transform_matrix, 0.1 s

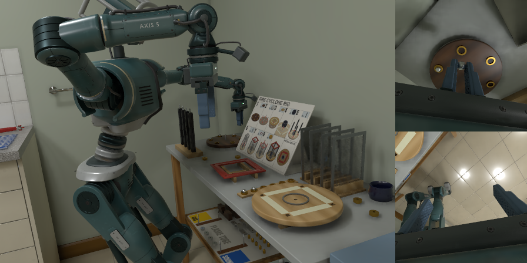R 386 -429 1110, 0 0 -100, 0 -100 0, 110. L 420 632 862, 0 -1 -100, -40 -92 1, 14. Base. Camera 482 -1160 1251, -16 96 -23, 99 15 -8
right matrix: 1.000 0.001 0.001 0.386 0.001 -1.000 0.000 -0.429 0.001 0.000 -1.000 1.110; gripper: 0.110
left matrix: 0.917 -0.398 -0.003 0.420 -0.398 -0.917 -0.009 0.632 0.001 0.009 -1.000 0.862; gripper: 0.014
base: 0.000 0.000 0.000

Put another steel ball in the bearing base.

right matrix: 1.000 0.001 0.000 0.386 0.001 -1.000 0.000 -0.429 0.000 0.000 -1.000 1.110
left matrix: 0.917 -0.399 0.001 0.420 -0.398 -0.917 -0.005 0.632 0.003 0.005 -1.000 0.819; gripper: 0.000
